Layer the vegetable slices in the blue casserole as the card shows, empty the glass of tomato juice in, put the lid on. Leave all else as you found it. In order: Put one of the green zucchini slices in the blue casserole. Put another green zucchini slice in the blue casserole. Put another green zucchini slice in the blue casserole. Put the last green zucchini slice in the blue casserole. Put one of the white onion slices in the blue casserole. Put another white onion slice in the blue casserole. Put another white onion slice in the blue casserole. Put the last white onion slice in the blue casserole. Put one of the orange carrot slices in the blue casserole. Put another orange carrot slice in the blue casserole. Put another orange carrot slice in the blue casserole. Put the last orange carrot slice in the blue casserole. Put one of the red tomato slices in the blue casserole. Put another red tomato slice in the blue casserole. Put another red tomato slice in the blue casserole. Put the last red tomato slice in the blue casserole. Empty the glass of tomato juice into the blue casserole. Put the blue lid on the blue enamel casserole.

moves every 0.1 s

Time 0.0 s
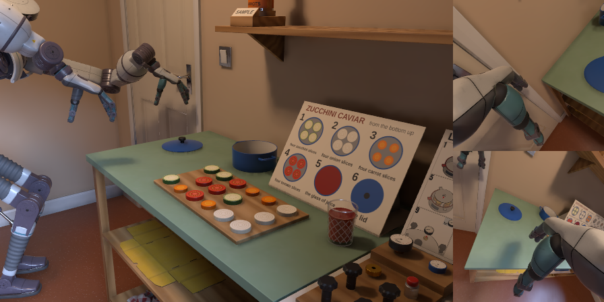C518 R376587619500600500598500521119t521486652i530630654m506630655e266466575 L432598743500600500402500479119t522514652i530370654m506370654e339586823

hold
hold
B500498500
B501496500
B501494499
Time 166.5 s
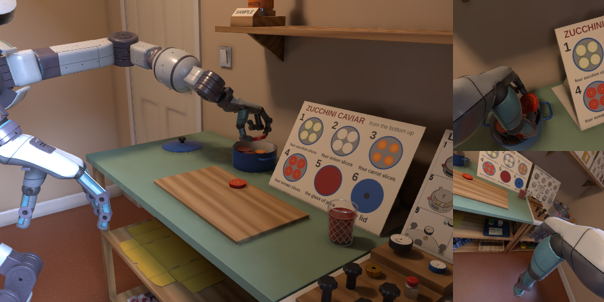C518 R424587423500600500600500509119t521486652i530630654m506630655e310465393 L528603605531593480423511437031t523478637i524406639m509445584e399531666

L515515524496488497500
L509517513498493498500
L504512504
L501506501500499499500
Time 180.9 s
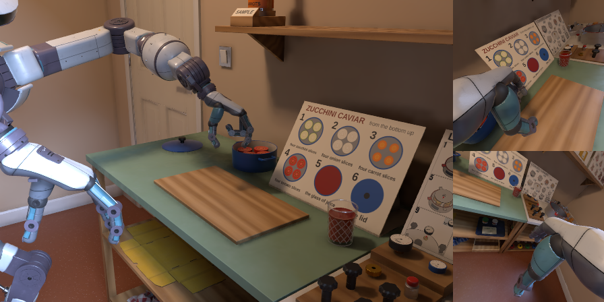C518 R433587410500600500600500510119t521486652i530630654m506630655e318465380 L502593555500595469400500500041t522484647i521399649m509446593e400518657

B516464504
B516463504
B517463503
B516464503
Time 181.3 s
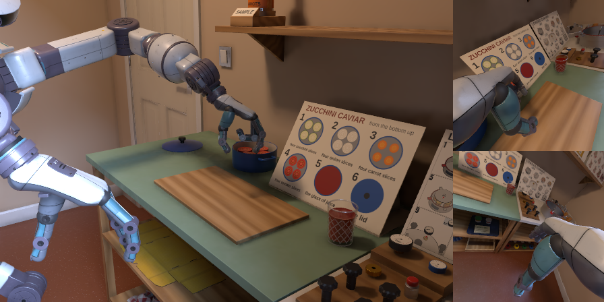C518 R444587395500600500599500511119t521486652i530630654m506630655e328465365 L511593541501595469400500498041t522484647i521399649m509446593e407518643

B516465503
B514468503
B513471502
B511475502
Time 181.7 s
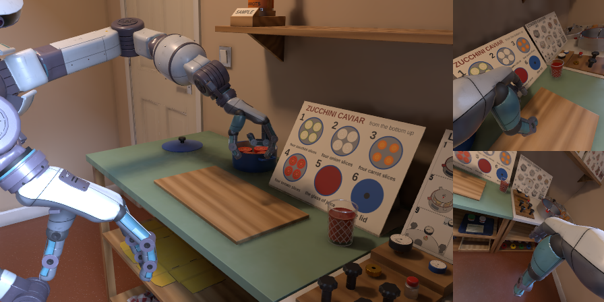C518 R452587383500600500599500511119t521486652i530630654m506630655e337465352 L518594529501595469400500498041t522484647i521399649m509446593e413518631

B509479502
B507484501
B505490501
B502495500
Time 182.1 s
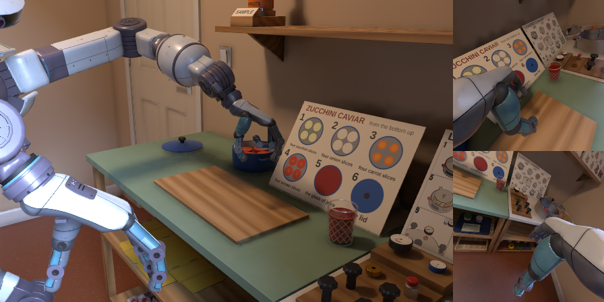C518 R456587378500600500599500512119t521486652i530630654m506630655e342465346 L522594524501595470400500497041t522484647i521399649m509446593e417518624

hold
hold
hold
hold
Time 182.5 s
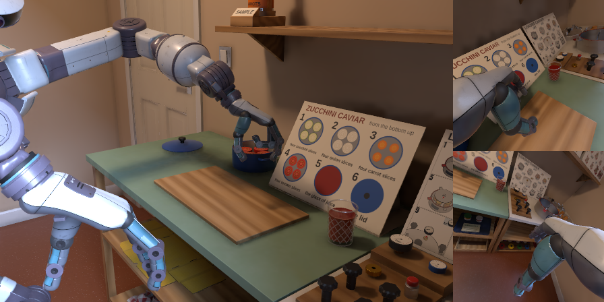C518 R455586378500600500599500512119t521486652i530630654m506630655e341465345 L521593525501595469400500497041t522484647i521399649m509446593e417518624

hold
Lt500501501i500499501
Lt500506504i501493504m499499510
Lt503513505i504483506m498487536
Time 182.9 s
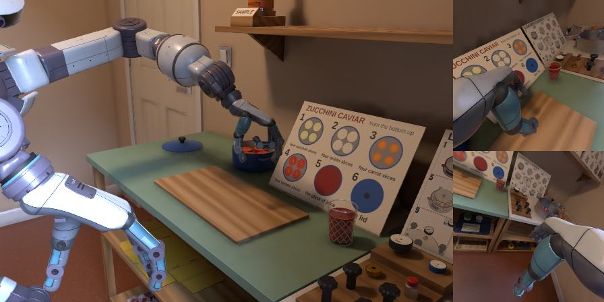C518 R455587378500600500599500512119t521486652i530630654m506630655e342465345 L521593525501595469400500497048t522488650i522394652m508446600e417518624

Lt496521504i505479504m497454555
Lt495520502i507483502m498429547
Lt499515500i505492500m499439523
Lt502508499i503494499m500471503
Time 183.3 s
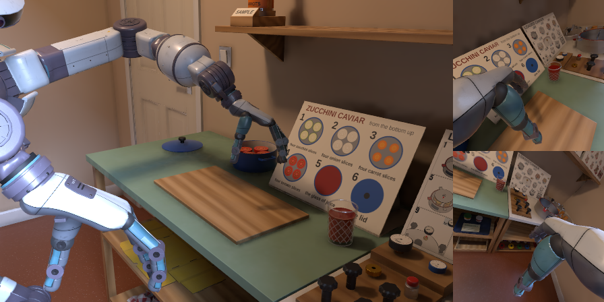C518 R455587378500600500599500512119t521486652i530630654m506630655e342465345 L521594524501595469400500497117t520512652i529373654m505376655e417518624

Lm500489499
Lt501501500
L504500499499499500500t501496501i500506501m500504500
L512500495495497499500t500495501m500506500
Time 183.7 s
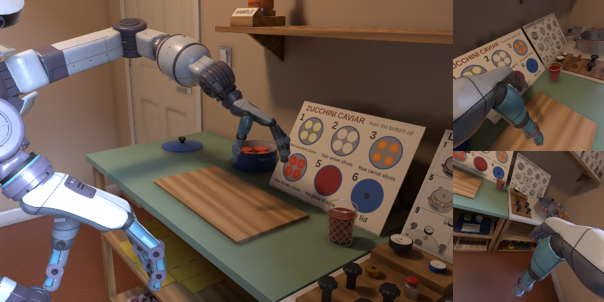C518 R455587378500600500599500512119t521486652i530630654m506630655e342465345 L523593524501595468400500496118t521512652i530374654m505374654e417518624

L522501489490496498500i500504501m500501500
L532503485486494497500t500495502i500503501m500501501e514518491
L539503482484492497500t500500501i500501500m500501500e517522488
L541503481483491497500i500499500m500501500e518525485
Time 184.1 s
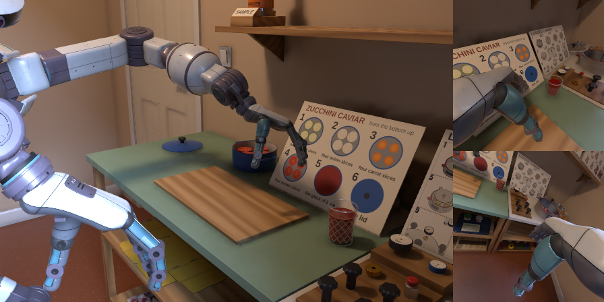C518 R455587378500600500599500512119t521486652i530630654m506630655e342465345 L537594516508586450401501487111t521508653i530378655m505376654e423525620

L540503481482491496500t500498501i500501500m500501500e518527485
L540503481482491496500e518530484
L541504480482491496500e518534482
L540509478483491496500e519540479
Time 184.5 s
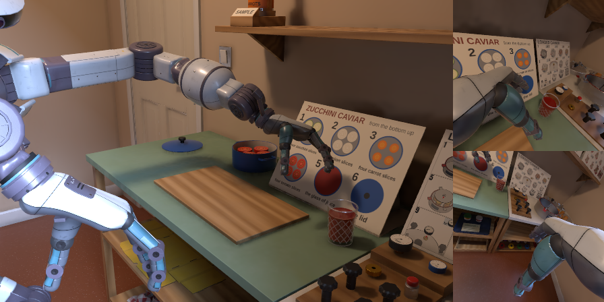C518 R455586378500600500599500512119t521486652i530630654m506630655e342465345 L554595507518571432403500474107t521505654i530379655m505377655e431536612

L536513478485492496500e517540478
L523519482491495497500m500501500
L512516487496497498500
L504510494t500499500
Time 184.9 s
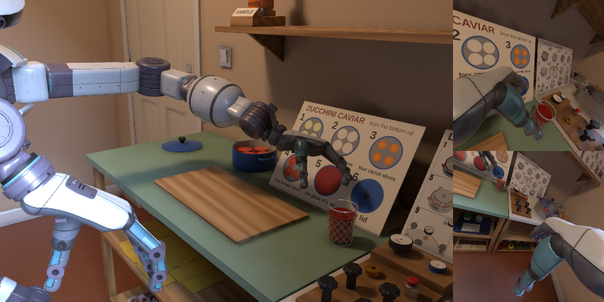C518 R455587378500600500599500512119t521486652i530630654m506630655e342465345 L563601499524562426405500469107t521505654i530379655m505377655e436549605

L501504498499499499500
Lt500504499i500498499m500499500
Lt500503499
hold
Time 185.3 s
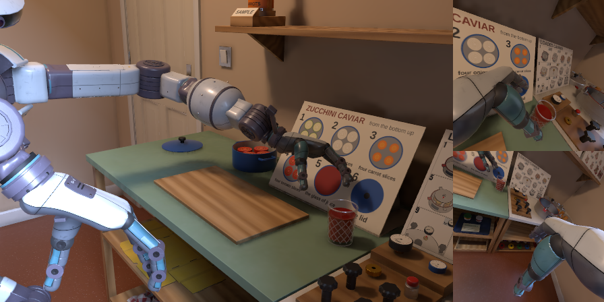C518 R455587378500600500599500512119t521486652i530630654m506630655e342465345 L563601499525562425405500468110t521507654i530377654m505377655e436551604

hold
L504508492t500499500i500503500m500503500
L509516483t500495500i500506500m500506500
L511524474t500492500i500506500m500509500e514515474
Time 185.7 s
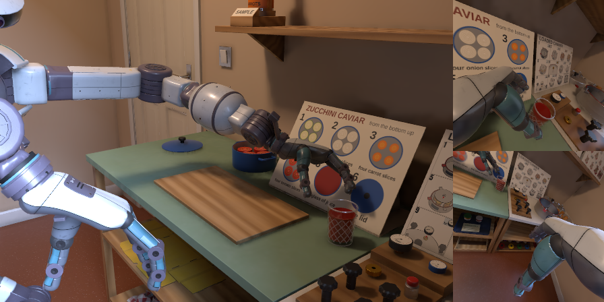C518 R455586378500600500599500512119t521486652i530630654m506630655e342465345 L565606495525562425405500468102t522504654i530382654m505381655e438554601

L513525470t500491500i500506500m500505500
L511526469t500497500i500505500m500505500
L510524472i500501500m501500500
L507517479t500498500i500503500m500502500
